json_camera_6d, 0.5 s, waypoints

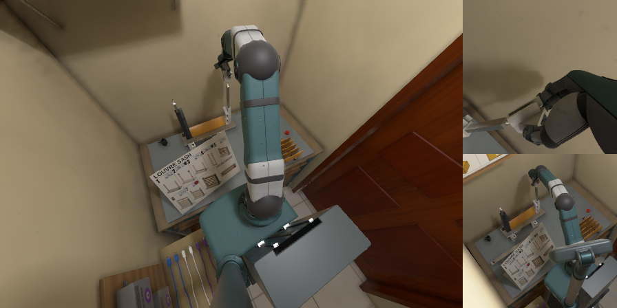R -21 -435 834, 22 38 90, -47 -76 44, 27, tips 15 25 124, 23 67 125, 6 67 125. Base. Camera 1695, 0 -51 -86
{"arm": {"position": [-0.021, -0.435, 0.834], "rotation": [-0.853, 0.522, -0.011, -0.472, -0.762, 0.443], "gripper": 0.027, "thumb": [0.015, 0.025, 0.124], "index": [0.023, 0.067, 0.125], "middle": [0.006, 0.067, 0.125]}, "base": [0.000, 0.000, 0.000]}

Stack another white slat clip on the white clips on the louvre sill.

{"arm": {"position": [-0.026, -0.359, 0.956], "rotation": [-0.778, 0.628, 0.015, -0.565, -0.710, 0.420], "gripper": 0.013, "thumb": [0.015, 0.037, 0.121], "index": [0.023, 0.062, 0.124], "middle": [0.007, 0.063, 0.124]}, "base": [0.000, 0.000, 0.000]}
